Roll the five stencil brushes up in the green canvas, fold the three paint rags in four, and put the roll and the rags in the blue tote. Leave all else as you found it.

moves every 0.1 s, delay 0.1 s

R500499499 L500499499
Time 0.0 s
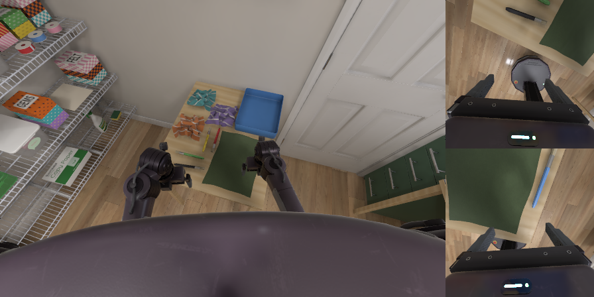C561 R541692325500600500600500505110e560624237 L457666301500600500600500505110e450620212

B503503495
B510512482
B520524465
B529533449
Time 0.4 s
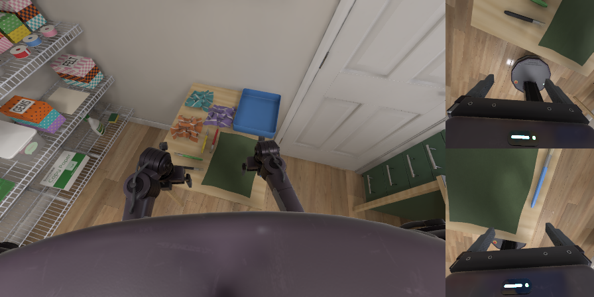C561 R540692326499600500600501505110e559624239 L456665302500600500600500505110e450620212

B535539440
L497502502 B537542436
B536541437
B532536443
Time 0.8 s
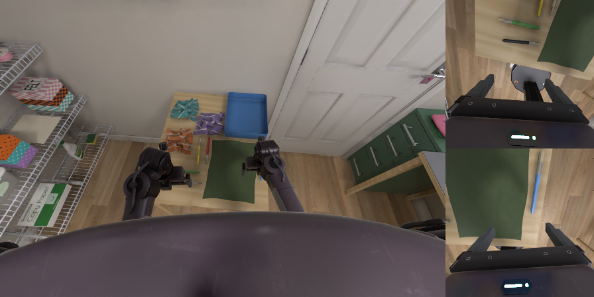C561 R542692325500600500600500505110e561624237 L458666301500600500600500505110e452620212

B525528456
B516518471
B507507488
hold
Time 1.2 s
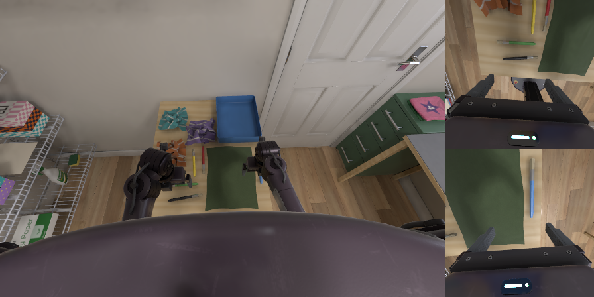C561 R542692323500600500600500505110e561623235 L458666300500600499600500505110e451620210

hold
hold
hold
hold
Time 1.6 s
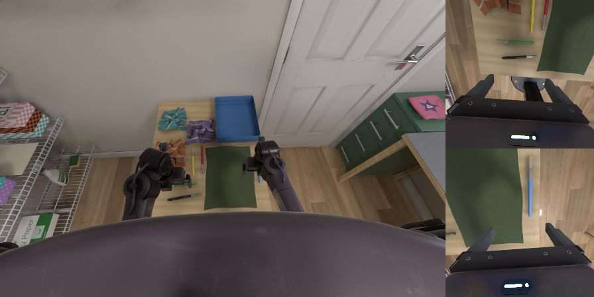C561 R541692325500600500600500505110e559624238 L457666301500600500600500505110e450620213

hold
hold
hold
hold
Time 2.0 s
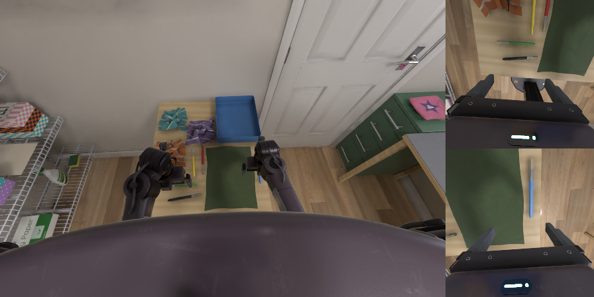C561 R541692324500600500600500505110e560624237 L457666301500600500600500505110e451620212

R501500500500500500460 L500500499500501500460
R500500501500500500460 L500502500500502500460
R500501502500500500460 L500504500500504500460
R501502502500500500460 L500506499500506500500
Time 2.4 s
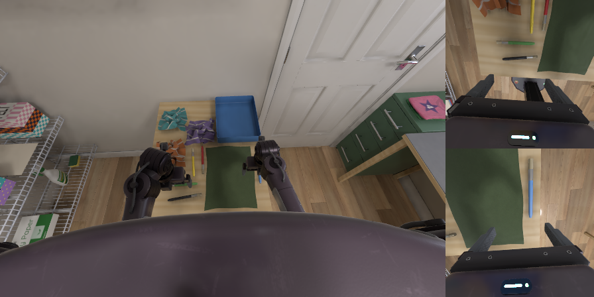C561 R541692325500600500600500505092e559624238 L457667301500600500600500502103e450620212

R502502502500500500460 L500507499500508500460
R502502503500500500460 L500509499500510500460
R503503504500501500466 L500511500500512500461
R503504504 L500512500501513500500
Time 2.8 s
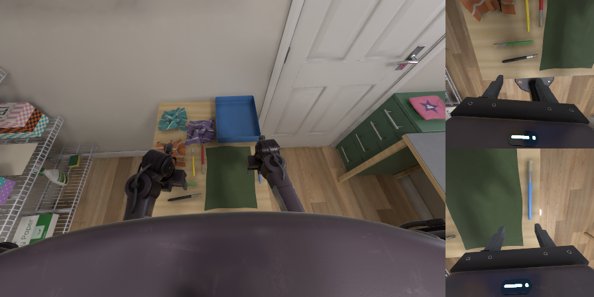C561 R542694327500600499600500504042e559624239 L457672302500600500599500484059e450620212

R503504505 L500513500501514500500
R503505506 L500514499500516500500
R503505506 L500515500500516500500
R504505506501501500500 L500516500500517500500
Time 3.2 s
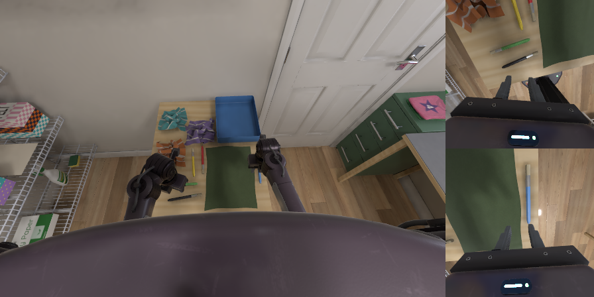C561 R544696330500600499600500504036e558624242 L457678302500600500593500464036e448621213

R504505507 L500516500500518500500
R504506507 L500516500500518500500
R504505507 L500517500500518500500
R504505507500501500500 L500518500500518500500
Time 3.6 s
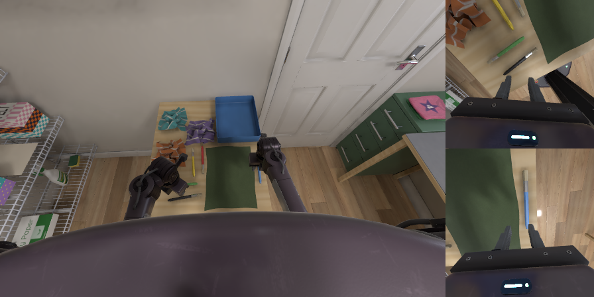C561 R545699333500600500600500503036e558623246 L457685302500600499580500440036e444621215

R504506507 L500517500501518500500
R505506507 L500516500501518499500
R505505507 L500516500500518500500
R504505506 L500516500500517500500
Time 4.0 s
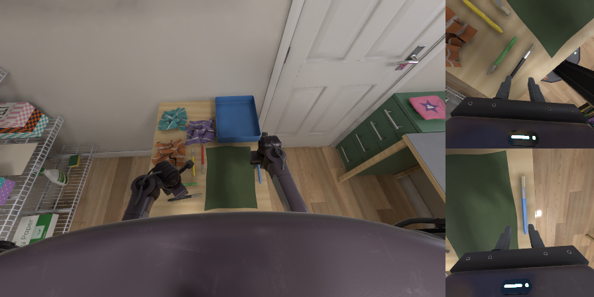C561 R547702337500600500600500502036e558623250 L457694303500600500558500418036e438621219

R504505506500501500500 L500516500500516500500
R504505506 L500515500500516500500
R503504506 L500513500500515500500
R503504504 L500512500500513500500
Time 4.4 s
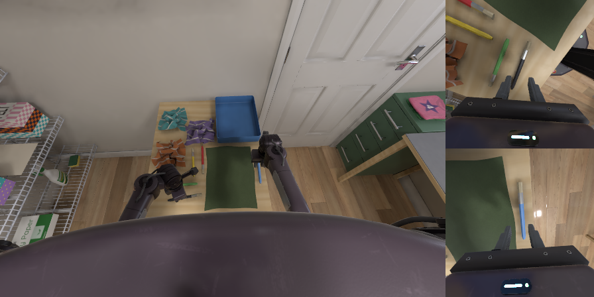C561 R549704340500600500600500502036e557622253 L457701303500600500537500407036e432621223

R503503504501501500500 L500510500500512500500
R503502504 L500509499500510500500
R503502503 L501508499501508499500
R502502501 L500506499501507499500
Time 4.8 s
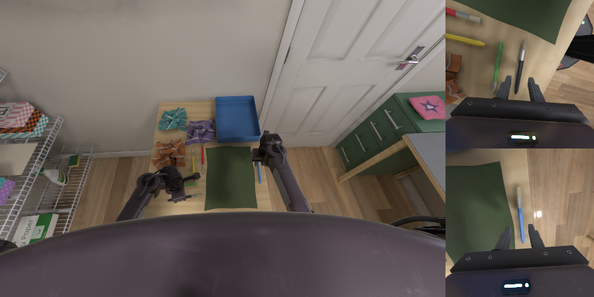C561 R550706342500600500600500501036e557622255 L457705303500600500523500403036e428621226

R501501501 L500504499500505500500
R501500501 L500502500500503500500
hold
hold
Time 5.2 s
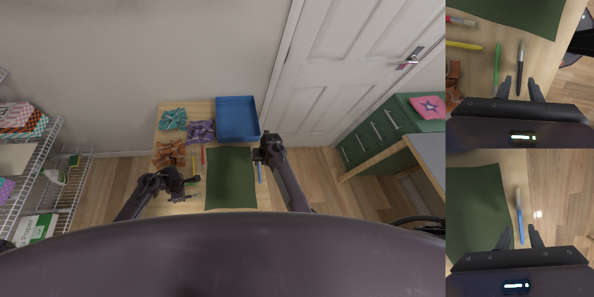C561 R550706342500600500600500501036e557622256 L457706303500600500519500402036e426620227

hold
hold
hold
R500499498 L501499498
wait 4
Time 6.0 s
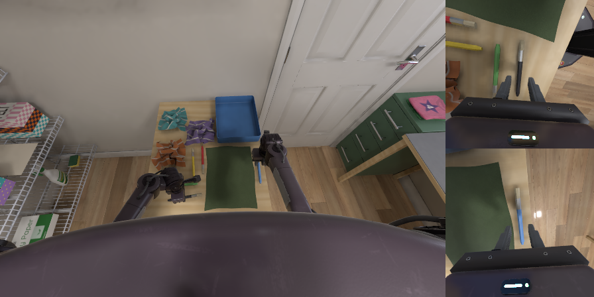C561 R550706342500600500600500501036e557622256 L457706303500600500519500402036e427620227

R500498499e500503501 L500499499e501504501
Re500507499 Le503508499
Re500511499 Le505512497
Re500513498 Le508515497
Re501516498 Le511518496
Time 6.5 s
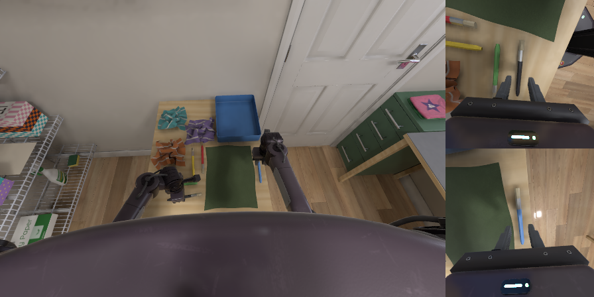C561 R550701342500600500600500501036e558622254 L457701303500600500519500402036e428621225

Re501518498 Le514520495
Re501520498 L500498499e516522495
Re501521498 Le519523495
Re500521499 Le522523495
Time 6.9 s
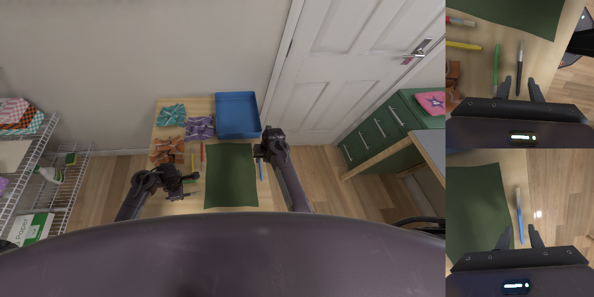C561 R550694342500600500600500501036e558624252 L457694303500600500519500402036e435623222

Re500520500 L501500499e524523496
Re501520500 Le525522498
Re501518501 L500500499e524519498
Re500515501 Le522516499
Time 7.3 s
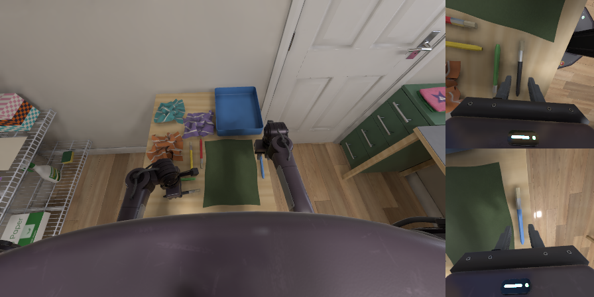C561 R550685342500600500600500501036e558623251 L457685303500600500519500402036e445622220

R500500499e500513502 Le518513500
Re500510502 L500500500e513510501
Le507507502
L500500499
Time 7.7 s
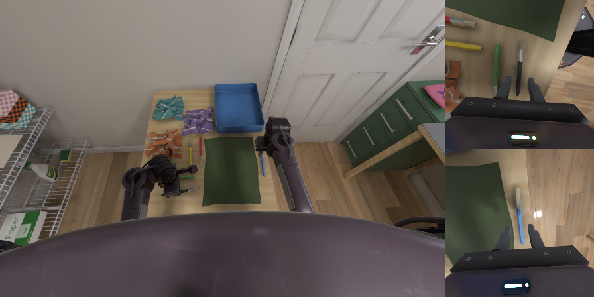C561 R550680342500600500600500501036e558623251 L457680303500600500519500402036e452622220

L500500499
hold
hold
R500503500500500500493 L500503499500500500494
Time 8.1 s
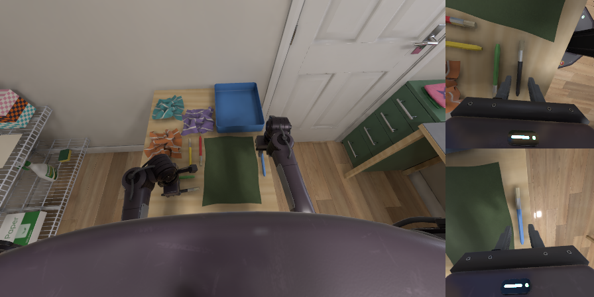C561 R550680342500600500600500501036e558623251 L457680303500600500519500402036e451622220

R500506500 L500506499
R500509499 L500509499
R499513499 L500513499
R499515499 L500515500
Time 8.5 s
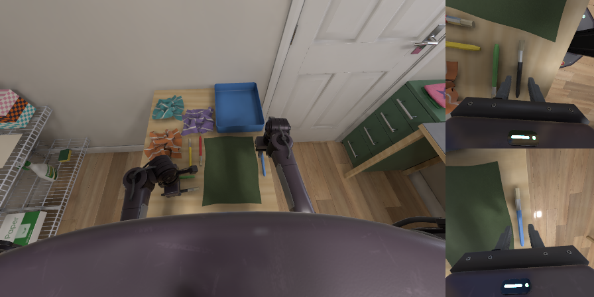C561 R550684342500600500600500501029e558623252 L457683303500600500519500402030e446622220

R500516499 L500516500
R500516500 L500516499
R500514500e502501503 L500515498
R500510499 L500511499
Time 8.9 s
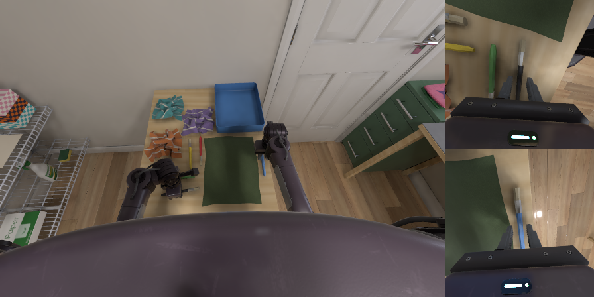C561 R550691342500600500600500501029e558623253 L457691303500600500519500402030e437622222

R501507499 L500506499
R500503499 L500502499
hold
hold
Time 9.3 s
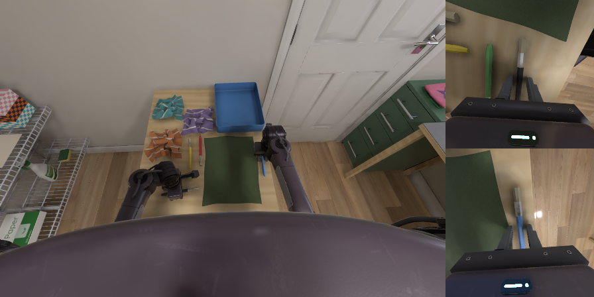C561 R550693342500600500600500501029e558623253 L457693303500600500519500402030e435622222

R500499499500500500496 L500500499500500500496
hold
hold
hold
R500500499500500500496 L501499499500500500496
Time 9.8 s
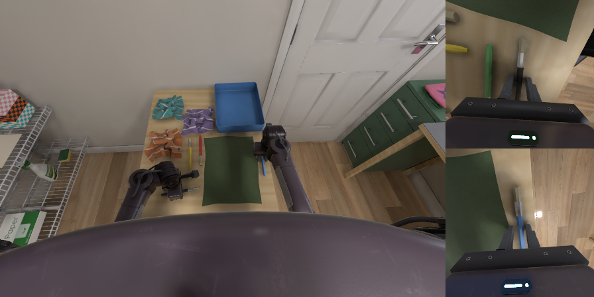C561 R550693342500600500600500501025e558623253 L457693303500600500519500402026e435622223

hold
R500499499500500500496 L500499499500500500496
hold
R501499499500500500496 L500500500501500500496
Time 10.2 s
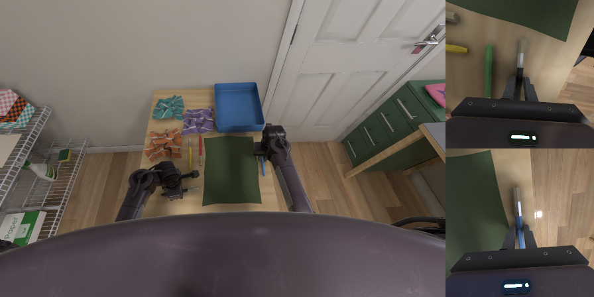C561 R550693342500600500600500501017e558623253 L457693303500600500519500402018e435622222

hold
R500500499500500500496 L500500499500500500496
hold
L500499499500500500496
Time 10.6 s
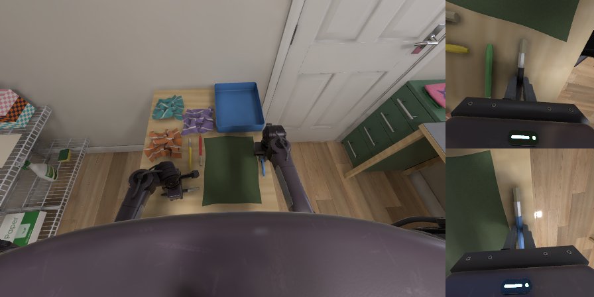C561 R550693342500600500600500501013e558623253 L457693303500600500519500402013e435622223

hold
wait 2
R501494500501497500500 L502494501
R502488500501494500500 L505487503
R504482500500490500500 L507481504500501501500
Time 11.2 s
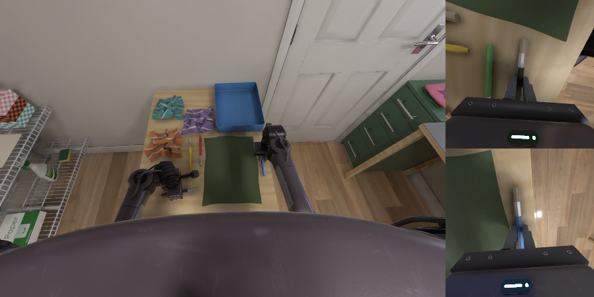C561 R550691342500600501600500504013e559623252 L458691303500600500519500402013e438622222

R505480500499487500500 L509480506
R504484500500486500500 L510485508500501500500
R503489500500486500500 L511492509
R504493501500485500500 L513496512500501500500
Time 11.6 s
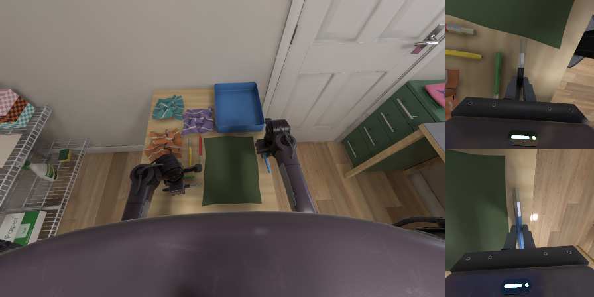C561 R552684343500600500597500526013e559623252 L462684307500600500517500402013e446623225

R504495501500485500500 L517499515500502500500
R504496501500485500500 L520500517
R505496501500484500500 L522499520500502500500
R505497501500483500500 L524499523
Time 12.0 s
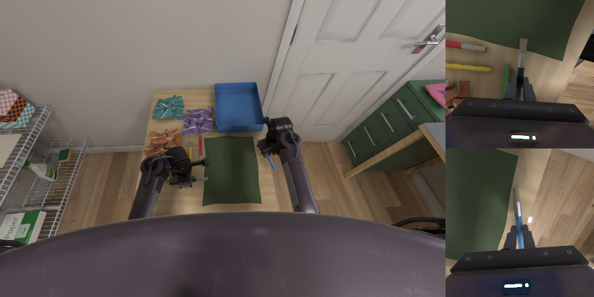C561 R554682343500600500589500545013e559623253 L469684314500600500515500401013e447624234

R505497501500482500500 L526499525501502500500
R505497501500482500500 L528499526501503500500
R504497502500482500500 L529499526
R504497502500482500500 L529499526500502499500
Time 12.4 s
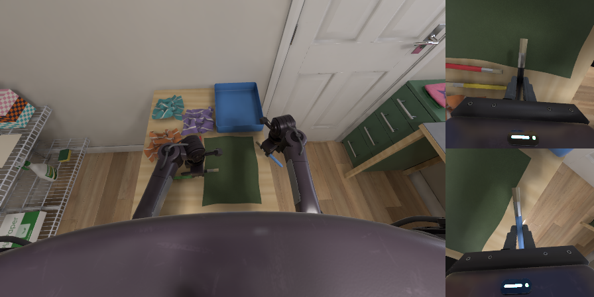C561 R556681344500600500574500568013e560622255 L481684325499600500511500401013e449622249

R504497501500482500500 L528499527500503499500
R504498500500482500500 L527499526
R504498501500483500500 L526499525501502500500
R503498501500483500500 L525499523501502500500
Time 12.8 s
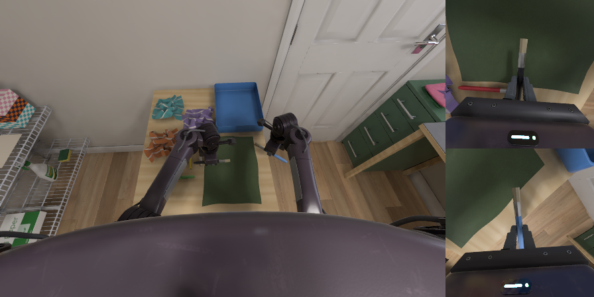C561 R557681345500600500552500585013e560622256 L493684337500600500509500400013e453617264

R502498501500484500500 L522498521501502500500
R502499500500485500500 L519498518
R501498500500485500500 L517499515
R500498501501486500500 L514500511500501499500
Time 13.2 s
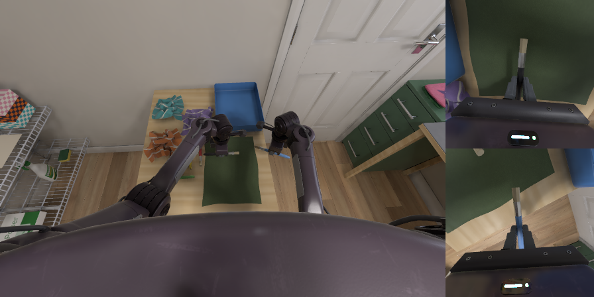C561 R559680346500600500527500596013e560621258 L504684347499600500506500400013e458611274

R500499501501487500500 L510501508
R500499500500488500500 L509505507
R499499500500488500500 L508510506
R499499500500488500500 L506511504
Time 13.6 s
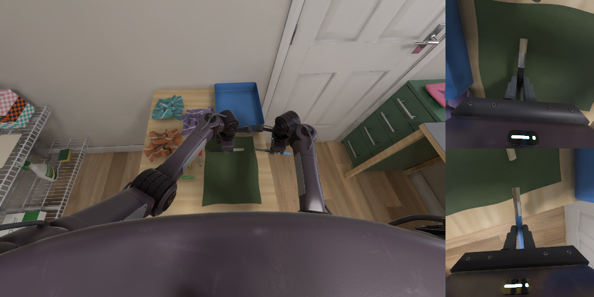C561 R559680346500600500510500599013e561621259 L508686351500600500505500400013e462606280

R499499500500490500500 L502507502
R499499499500494500500
hold
R499498499
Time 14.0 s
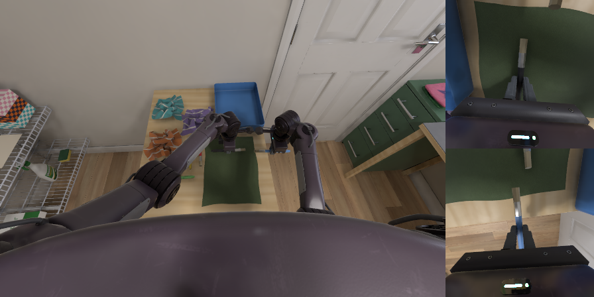C561 R559680347500600500498500600013e561621260 L509689352500600500505500400013e463604282

L499499498
hold
hold
hold
R498499499 L498498498
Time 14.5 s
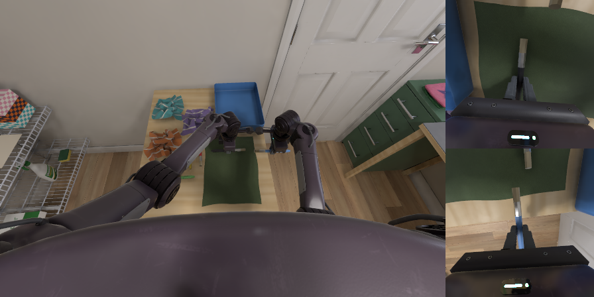C561 R559680347500600500498500600013e561621260 L509689352500600500505500400013e463604282

hold
hold
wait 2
R499498499 L499498499
Re497507503 Le500506501
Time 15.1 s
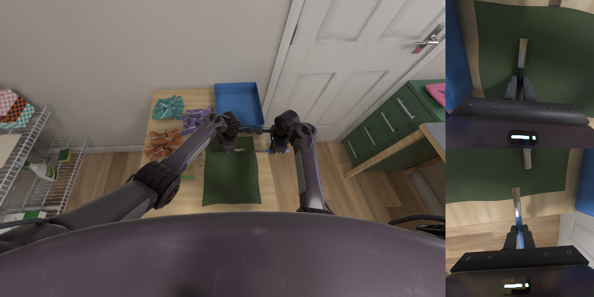C561 R558680347500600500498500600013e561621260 L509689352500600500505500400013e463604282

Re493513503 Le499514500
Re492516503 L499499498e499518499
Re492514504 Le501516499
R500499499e494512504 L499499499e501514500
